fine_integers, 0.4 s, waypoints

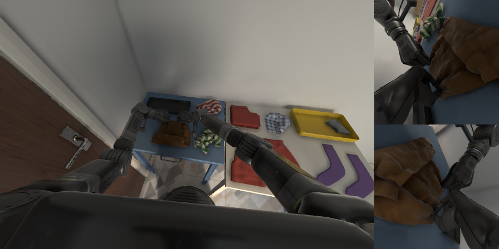R 563 73 783, 43 -2 -90, 9 100 2, 0, tips 15 42 122, 17 54 122, 7 44 65, -10 40 58, -22 41 53. L 563 198 783, 43 -1 -90, -2 100 -1, 0, tips 15 -42 121, 16 -55 123, 7 -44 67, -9 -40 59, -21 -40 54. Base. Head 5 55. Camera 61 7 1476, 57 5 -82, 9 -100 0
56328,7270,78279,1292,26968,-41,0,1504,4156,12160,1668,5413,12249,650,4360,6537,-963,4043,5790,-2151,4062,5277,56287,19796,78325,-275,26947,-146,0,1545,-4214,12149,1645,-5510,12316,660,-4354,6684,-948,-4015,5905,-2116,-3993,5371,0,0,0,874,9576

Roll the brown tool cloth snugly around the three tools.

56218,7281,77788,1317,27020,-155,0,1902,6948,10757,2172,2880,10903,644,4351,6426,-962,4160,5662,-2167,4212,5085,56129,19513,77641,-248,27086,-227,0,1945,-6902,10757,2245,-2777,10860,666,-4461,6295,-1045,-4167,5645,-2116,-4101,5170,-33,-9,-1,873,9573
